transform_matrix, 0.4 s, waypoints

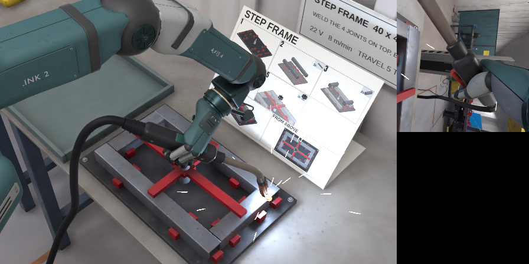R 407 -227 1068, -16 73 -66, -99 -10 13, 0, tips 18 26 128, 20 36 101, 5 40 100. Base. Camera -246 -461 1886, 66 17 -73, 26 -97 1
matrix: -0.028 -0.987 -0.161 0.407 -0.676 -0.100 0.730 -0.227 -0.736 0.129 -0.664 1.068; gripper: 0.000; thumb: 0.018 0.026 0.128; index: 0.020 0.036 0.101; middle: 0.005 0.040 0.100
base: 0.000 0.000 0.000

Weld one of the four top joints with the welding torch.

matrix: -0.025 -0.986 -0.164 0.407 -0.676 -0.105 0.730 -0.224 -0.737 0.129 -0.664 1.070; thumb: 0.017 0.040 0.125; index: 0.019 0.030 0.095; middle: 0.006 0.031 0.089
